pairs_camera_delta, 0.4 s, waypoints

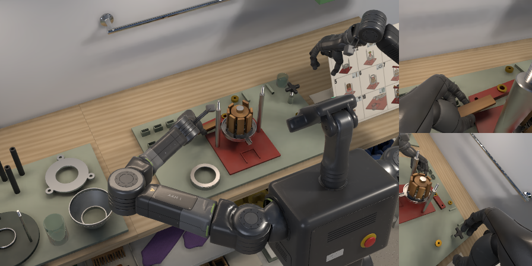R 390 -202 1730, 1 67 74, -82 -42 39, 43, tips 15 18 124, 23 76 125, 6 76 125, -9 40 66, -21 39 59. L 8 -14 1863, 47 37 80, 47 67 -58, 8, tips 15 -31 124, 15 -64 125, 6 -44 67, -10 -41 60, -21 -40 55. Base. Camera 1434, -1 -67 -74

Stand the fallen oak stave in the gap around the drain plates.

R: position x=+0 y=+0 z=+0 grip=-1 thumb thumb_x=+0 thumb_y=+0 thumb_z=+0 index index_x=+0 index_y=+0 index_z=+0 middle middle_x=+0 middle_y=+0 middle_z=+0 ring ring_x=+0 ring_y=+0 ring_z=+0 little little_x=-1 little_y=+0 little_z=+0 | L: position x=+1 y=-67 z=-91 rotation rx=+10.2 ry=+16.3 rz=-13.5 grip=-8 thumb thumb_x=+1 thumb_y=-6 thumb_z=-1 index index_x=+1 index_y=+6 index_z=-2 middle middle_x=+0 middle_y=+0 middle_z=+0 ring ring_x=+0 ring_y=+0 ring_z=+0 little little_x=+1 little_y=+0 little_z=+0 | base forward=+0 left=+0 turn_left=+0.0
